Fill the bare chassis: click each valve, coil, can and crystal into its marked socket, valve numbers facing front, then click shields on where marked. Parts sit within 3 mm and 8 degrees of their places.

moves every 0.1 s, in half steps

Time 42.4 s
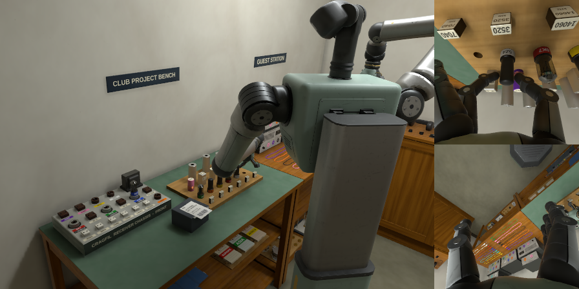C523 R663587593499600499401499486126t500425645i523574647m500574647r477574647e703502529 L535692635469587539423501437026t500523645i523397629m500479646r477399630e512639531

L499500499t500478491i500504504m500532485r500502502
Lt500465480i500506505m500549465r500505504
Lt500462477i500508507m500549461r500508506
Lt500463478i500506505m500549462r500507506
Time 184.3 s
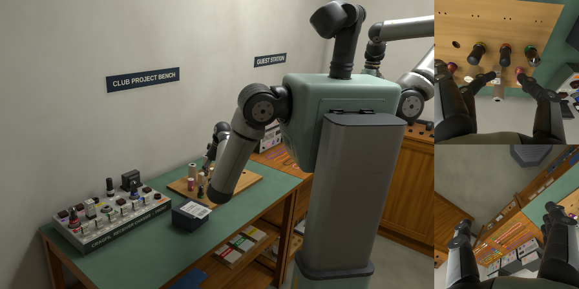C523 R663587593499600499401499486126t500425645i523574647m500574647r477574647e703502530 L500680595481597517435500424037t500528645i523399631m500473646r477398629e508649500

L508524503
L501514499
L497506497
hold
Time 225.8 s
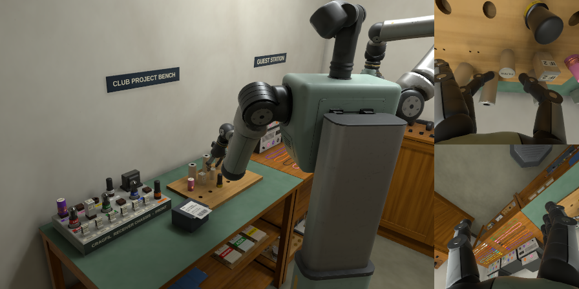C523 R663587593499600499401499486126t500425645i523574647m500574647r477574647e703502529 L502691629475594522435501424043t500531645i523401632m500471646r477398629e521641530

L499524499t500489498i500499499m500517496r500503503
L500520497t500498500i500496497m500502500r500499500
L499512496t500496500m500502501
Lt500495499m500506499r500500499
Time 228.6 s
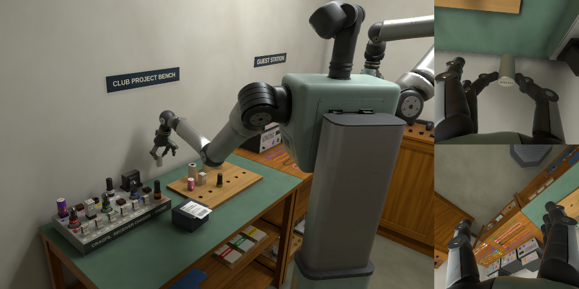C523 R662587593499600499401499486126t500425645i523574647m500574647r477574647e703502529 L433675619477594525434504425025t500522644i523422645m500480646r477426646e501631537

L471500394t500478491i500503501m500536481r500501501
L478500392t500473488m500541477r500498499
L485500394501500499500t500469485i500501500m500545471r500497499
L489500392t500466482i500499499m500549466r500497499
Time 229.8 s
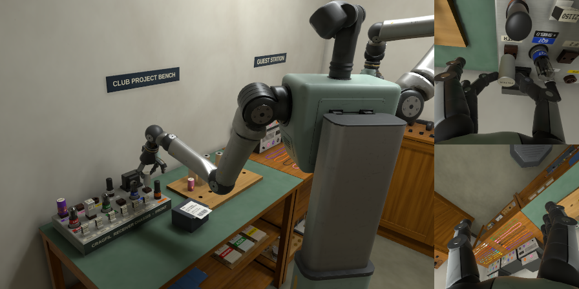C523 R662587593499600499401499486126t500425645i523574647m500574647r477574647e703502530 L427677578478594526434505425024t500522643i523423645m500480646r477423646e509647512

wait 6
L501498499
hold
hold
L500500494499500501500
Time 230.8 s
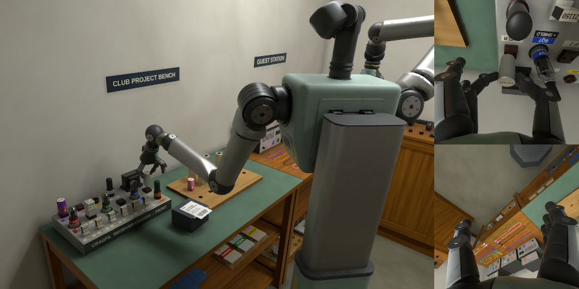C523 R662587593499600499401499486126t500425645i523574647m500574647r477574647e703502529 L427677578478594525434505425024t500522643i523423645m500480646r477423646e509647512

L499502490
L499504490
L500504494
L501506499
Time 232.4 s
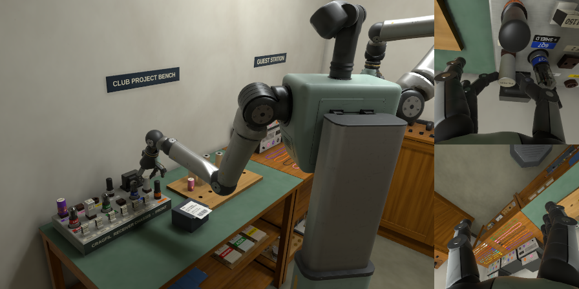C523 R663587593499600499401499486126t500425645i523574647m500574647r477574647e703502530 L427682577477594525434504425025t500523644i523423645m500480645r477423646e511647512

L503540497t500477490m500536481
L501548499t500473488m500540478e513500510
L497540500t500469485m500543474r500499500
Lt500466482m500547469
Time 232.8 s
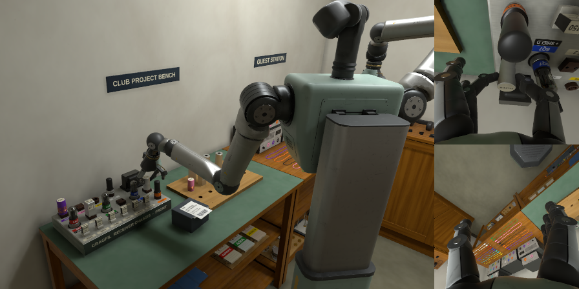C523 R664588592499600499401499486126t500425645i523574647m500574647r477574647e703502530 L427685576476594526434504425024t500522643i523423645m500481644r477422645e512647513

Lt500463479m500550464
hold
L497530500t500464480
L497520500
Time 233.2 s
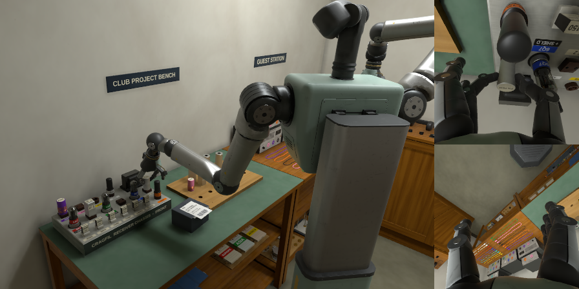C523 R663588592499600499401499486126t500425645i523574647m500574647r477574647e703502530 L427685576476594526434504425023t500522643i523423645m500481644r477422645e512647513

L497508500t500466482m500549468
L497498500t500470486m500543475
L497492500t500473488m500539479
L497492500t500476490m500536482
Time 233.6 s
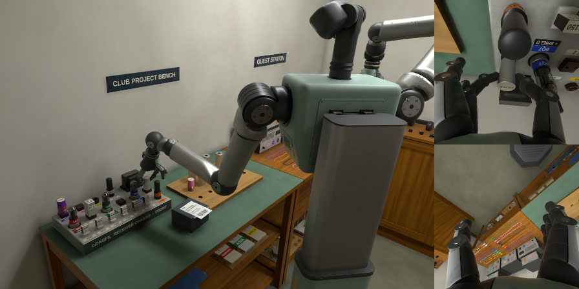C523 R662587593499600499401499486126t500425645i523574647m500574647r477574647e703502530 L427684576478594525434504425024t500522643i523423645m500481644r477422645e512647512

Lt500478492m500533485
Lt500480493m500530487
Lt500481493m500527488
Lt500486495m500520492
L496498501t500495499m500507498
Lt500500499m500501500
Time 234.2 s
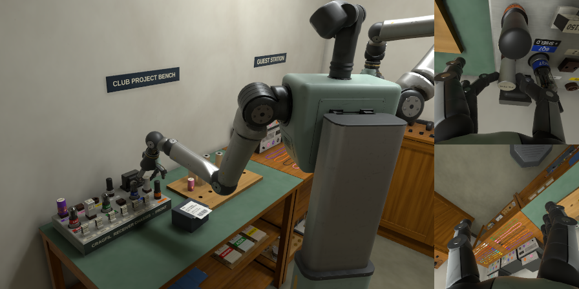C523 R662587593499600499401499486126t500425645i523574647m500574647r477574647e703502530 L427684576478594525434504425026t500524644i523423645m500480645r477422645e512647512

L497486500t500501500m500499500
L497472500
L501456501t500500499
L514452506t500502500m500498500
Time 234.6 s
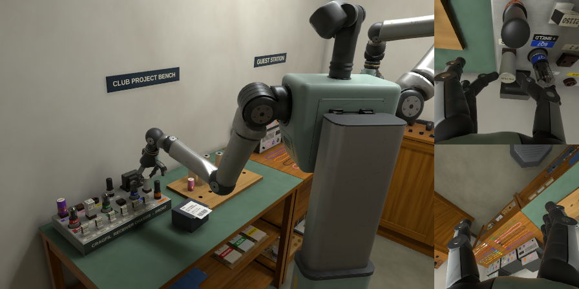C523 R662587593499600499401499486126t500425645i523574647m500574647r477574647e703502530 L427679577477594525434504425030t500526644i523423645m500478646r477422645e510647512

L540462520t500504500m500496500
L562478534t500502500i500489495m500497500r500490495
L578490544499500499500t500505501i500483491m500494501r500486492
L585498548497500497500i500481488m500495501r500486492
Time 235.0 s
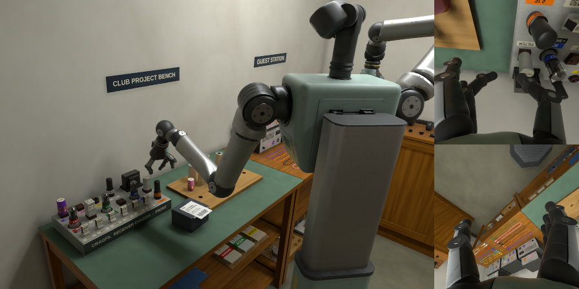C523 R662587593499600499401499486126t500425645i523574647m500574647r477574647e703502530 L439673584477594524434504425036t500528644i523414641m500475646r477415642e509647508

L586502550496500499500i500485489m500495501r500487491
L585502548494500497500r500488492
L585502548496500496500i500494495r500490492
L586504550499500496500e489492520
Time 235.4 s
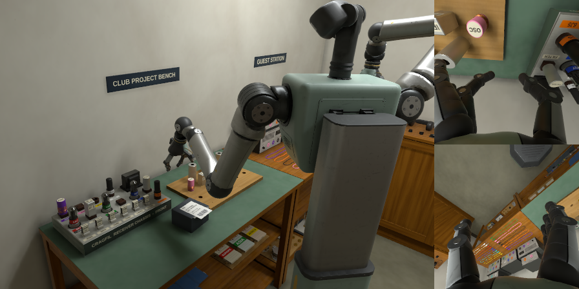C523 R662587593499600499401499486126t500425645i523574647m500574647r477574647e703502530 L458674595479596521435502424043t500531645i523400631m500471647r477401632e507647508

L586506550497500497500i500498498e491490525
L585510548496500496500
L585514548i500499499
L583522547497500497500
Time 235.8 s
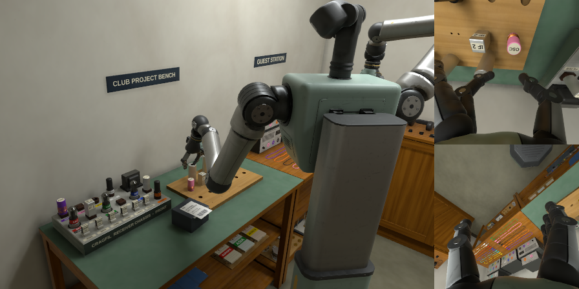C523 R662587593499600499401499486126t500425645i523574647m500574647r477574647e703502530 L476677606481596518435501424043t500531645i523398629m500470647r477398629e506645513

L569528541
L555532533
L535534518
L518532507
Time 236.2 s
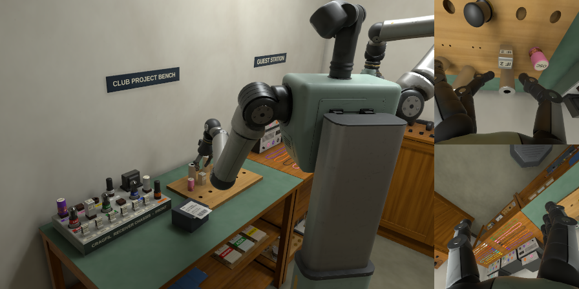C523 R663587593499600499401499486126t500425645i523574647m500574647r477574647e703502529 L489683613481597517435500424043t500531645i523398629m500470647r477398629e511645518

L506524500
L499516499
L499508499
hold
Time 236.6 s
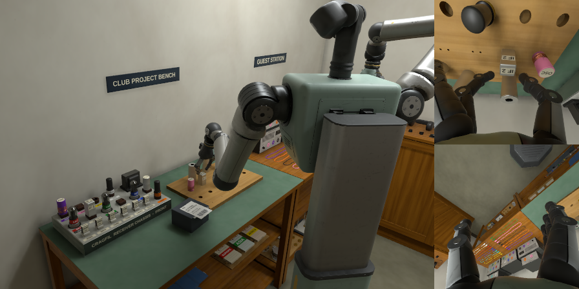C523 R662587593499600499401499486126t500425645i523574647m500574647r477574647e703502529 L489688614481597517435501424043t500531645i523398629m500470647r477398629e513646518

hold
hold
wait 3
L497506497
L497516497t500498500m500502500
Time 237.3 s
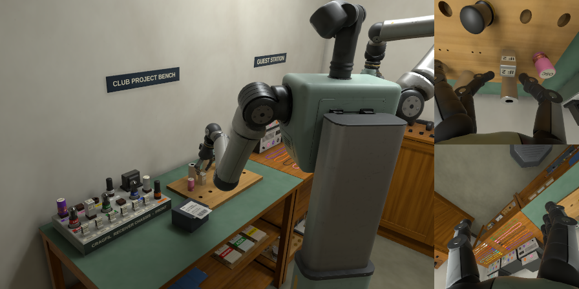C523 R662587593499600499401499486126t500425645i523574647m500574647r477574647e703502529 L489689614481597517435501424043t500531645i523398629m500470647r477398629e513646518

L497524497t500497499m500505499
L497526497t500488497i500503503m500517495r500504503
L499520499t500498500i500499500m500502500r500499500
L500512497t500496501m500501501
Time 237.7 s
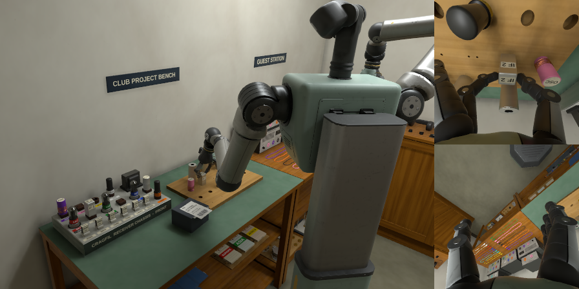C523 R663587593499600499401499486126t500425645i523574647m500574647r477574647e703502529 L489694614481597517435501424031t500526644i523398629m500478645r477399630e516646517

Lt500492499i500501501m500511498r500499500
Lt500475491i500504503m500536483r500506505
Lt500463480i500506505m500551464r500506505
Lt500462478i500507505m500551462r500509507
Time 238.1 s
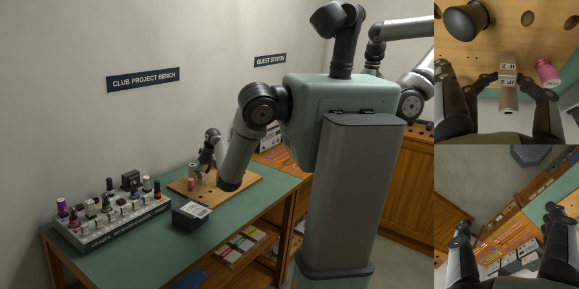C523 R662587593499600499401499486126t500425645i523574647m500574647r477574647e703502530 L489694614481597517435501424025t500523644i523405635m500480645r477405636e516646517

Lt500461478i500505504m500551462r500505504
L500490500i500504503r500503502
L500482497t500463479r500501501
L500472497i500501501
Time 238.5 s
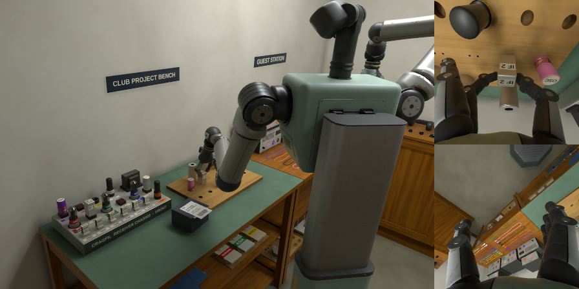C523 R663587593499600499401499486126t500425645i523574647m500574647r477574647e703502529 L489692614481597517435501424025t500522644i523410639m500480645r477410639e515646517

L500464497r500502501
L494450497
L490438496
L480426491r500503502
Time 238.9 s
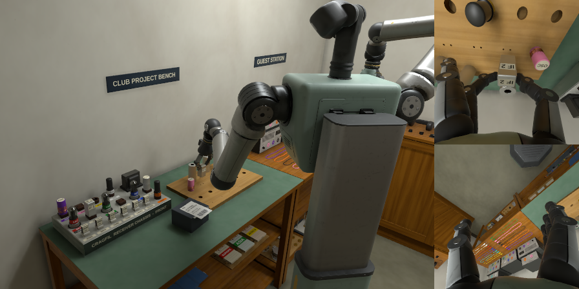C523 R662587593499600499401499486126t500425645i523574647m500574647r477574647e703502529 L488680613481597517435501424025t500522644i523411640m500480645r477412640e511645518

L465418487r500504502
L445418481e458482511
L428426476e459482510
L414438470i500501500r500503501e466484506
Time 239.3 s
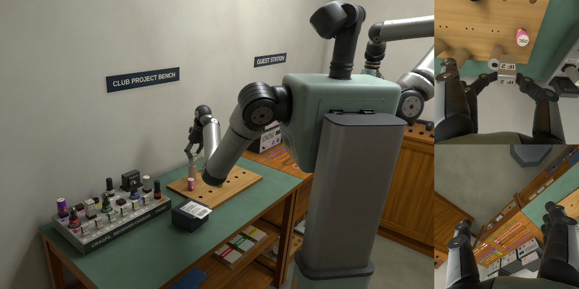C523 R662587593499600499401499486126t500425645i523574647m500574647r477574647e703502529 L475664609481597518435501424025t500522644i523411640m500480645r477416643e502642519

L410452466e473488501
L405464462501500499500i500502501m500552461r500504502e479490499
L403472456i500505503r500504502
L407480452
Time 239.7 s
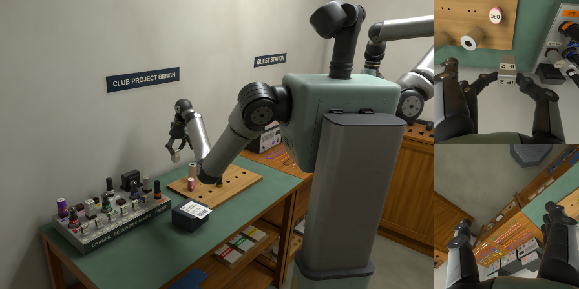C523 R662587593499600499401499486126t500425645i523574647m500574647r477574647e703502529 L454657601483597518435503424025t500522644i523414642m500480645r477421645e497640518

L407486446
L410492440500500500500
L413494435
L418496429501500501500
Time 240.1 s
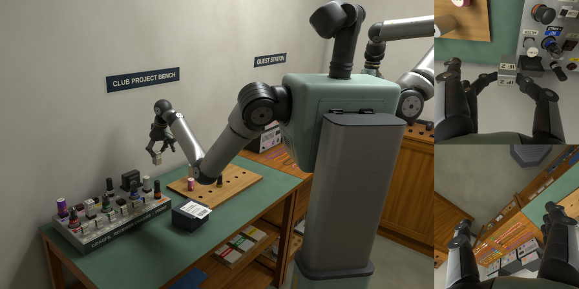C523 R662587593499600499401499486126t500425645i523574647m500574647r477574647e703502529 L434656588483597519435503424025t500522644i523417643m500480645r477422645e495639516

L422496425503500500500
L427498421
L428498416
L435502415
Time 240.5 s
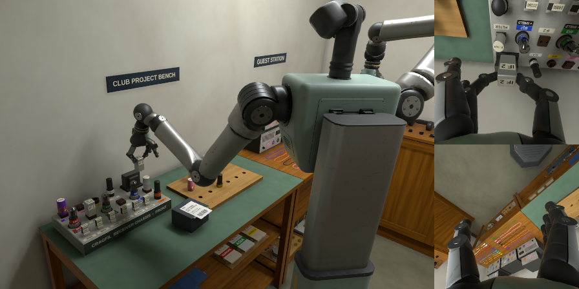C523 R662587593499600499401499486126t500425645i523574647m500574647r477574647e703502530 L418656571484597520435505425025t500522644i523417643m500480645r477422645e493639513

L439508414
L444524418500500500500
L448542422
L465558442
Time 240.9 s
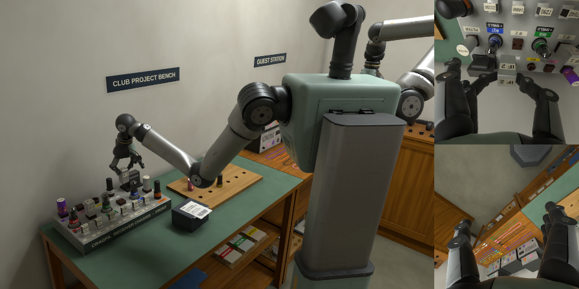C523 R662587593499600499401499486126t500425645i523574647m500574647r477574647e703502530 L406663553484597521434505425025t500522644i523417643m500480645r477422645e492639511

L479562465
L490554482
L497542492
L503528497
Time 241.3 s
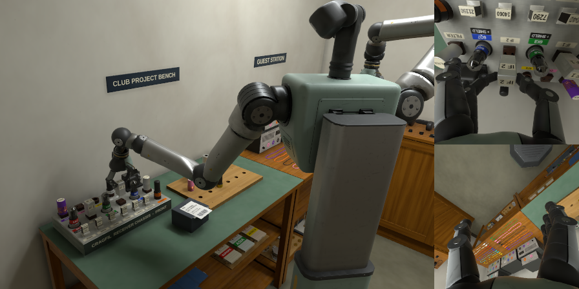C523 R662587593499600499401499486126t500425645i523574647m500574647r477574647e703502530 L404675550484597520434505425025t500522644i523417643m500480645r477422645e495641511

L501514499
hold
L501500499
hold
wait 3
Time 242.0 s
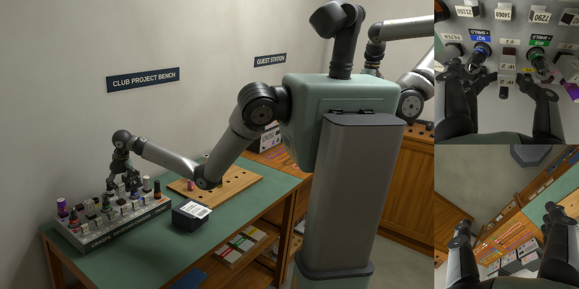C523 R662587593499600499401499486126t500425645i523574647m500574647r477574647e703502530 L404676550484597520435505425025t500522644i523417643m500480645r477422645e495641511

hold
L500504497499498501500
L499510499497498503500
L499510499
L501508499
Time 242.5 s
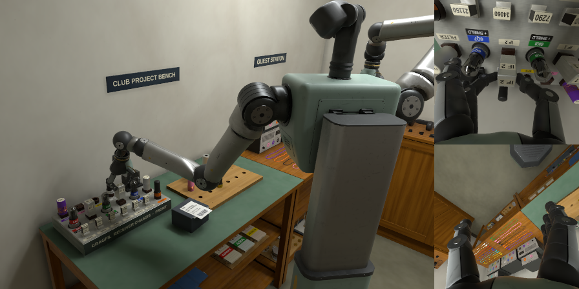C523 R662587593499600499401499486126t500425645i523574647m500574647r477574647e703502530 L404678550483597518435503424025t500522644i523417643m500480645r477422645e496642510

L501510499
L501512499
L501510499
L501506499
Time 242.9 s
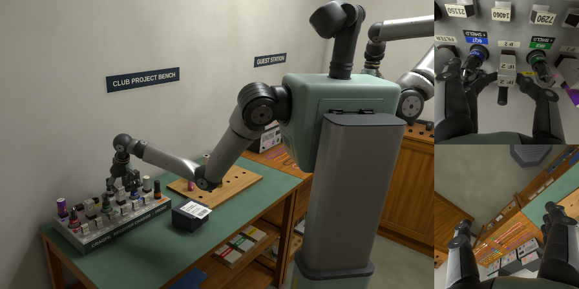C523 R662587593499600499401499486126t500425645i523574647m500574647r477574647e703502530 L404681550483597518435503424025t500522644i523417643m500480645r477422645e496642511

L501502499
hold
hold
hold
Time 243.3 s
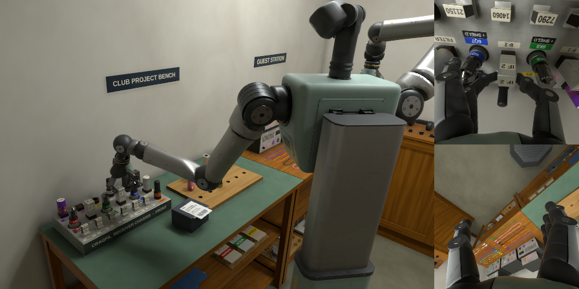C523 R662587593499600499401499486126t500425645i523574647m500574647r477574647e703502530 L404682550483597518435503424025t500522644i523417643m500480645r477422645e497642511

L501512499
L500528497
L503538497
L504546499
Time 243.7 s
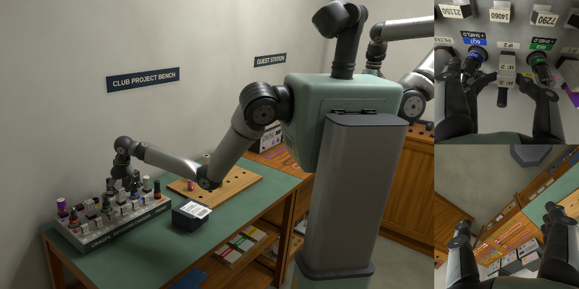C523 R664588592499600499401499486126t500425645i523574647m500574647r477574647e703502530 L404683550481596519435502424024t500521643i523417643m500479645r477422645e497642511

L500546500
hold
hold
Lm500553463
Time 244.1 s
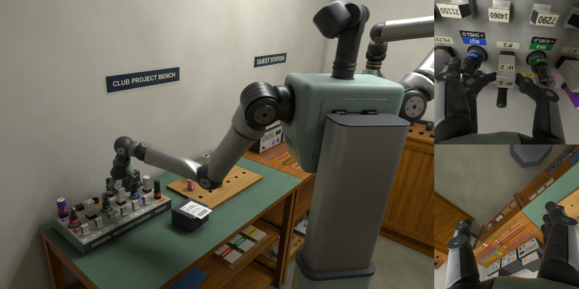C523 R664588593499600499401499486126t500425645i523574647m500574647r477574647e703502530 L404683550481596520435502424024t500520642i523417643m500479644r477421645e497642512

L503542500
L503526500
L503510500t500467483m500551467
L503500500t500471486m500547472r500501500
L503494500t500473488m500543476
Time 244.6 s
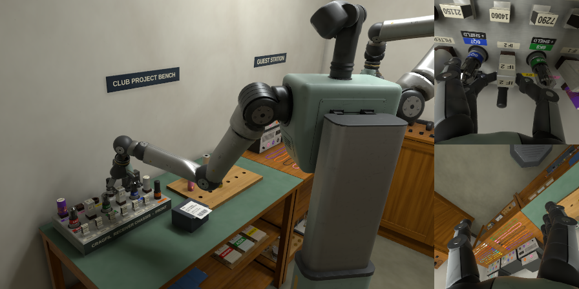C523 R662587593499600499401499485126t500425645i523574647m500574647r477574647e703502530 L404682550482597519435503424025t500521643i523417643m500479645r477422645e497642511

L503492500t500475489m500540479
Lt500477491m500537482
Lt500478491m500534484
Lt500480493m500532486
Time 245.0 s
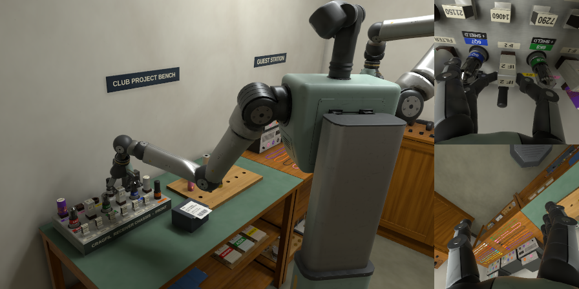C523 R662587593499600499401499486126t500425645i523574647m500574647r477574647e703502530 L404682550483597518435503424026t500523644i523417643m500480645r477423645e497642511

Lt500485495m500523491
L501498499t500495499m500508498
Lt500500499m500499500
L501486499
L503472500t500500499
L511460506t500500499m500500499
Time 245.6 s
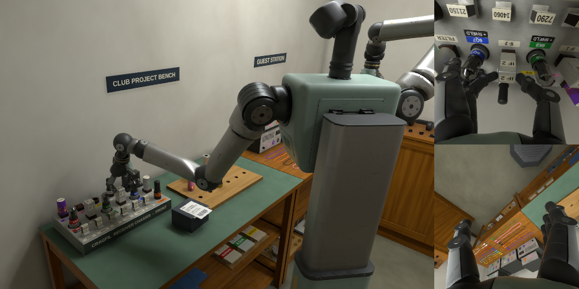C523 R662587593499600499401499486126t500425645i523574647m500574647r477574647e703502530 L404679550482597519435503424030t500525644i523417643m500478646r477423645e496642510

L527458513t500502500m500497500
L547466527t500504500i500496498m500495500r500495498e504506487
L566476541t500502501i500489493m500496501r500485492e516512484
L579484551t500505501i500486490m500495501r500483491
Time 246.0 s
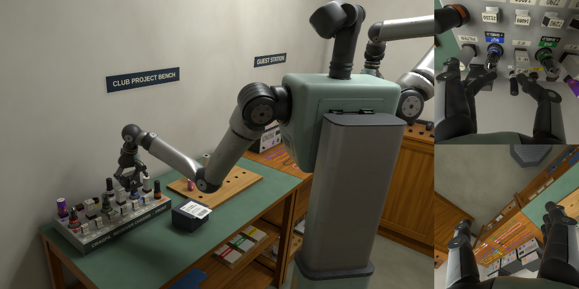C523 R662587593499600499401499486126t500425645i523574647m500574647r477574647e703502530 L413672556482597519435503424035t500527644i523413641m500475646r477418643e498644508

L586488555501500501500m500496501r500485490
L589492555503500503500i500492493r500489491
L590496557503500503500i500493494m500498500r500495496
L589498555503500503500r500491493
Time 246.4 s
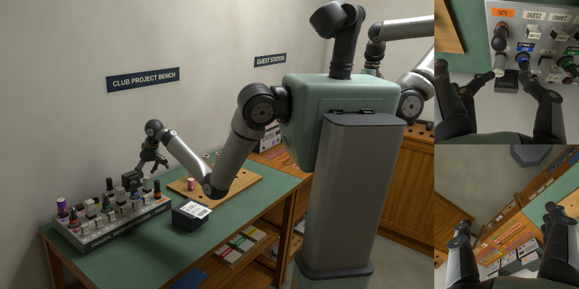C523 R662587593499600499401499486126t500425645i523574647m500574647r477574647e703502530 L432670569480596519436502424042t500530644i523401632m500471647r477404635e504647503

L589500555503502503500
L587502557504502504500r500496496
L586504555504500504500i500499499r500498498e497500489
L589508555r500498498
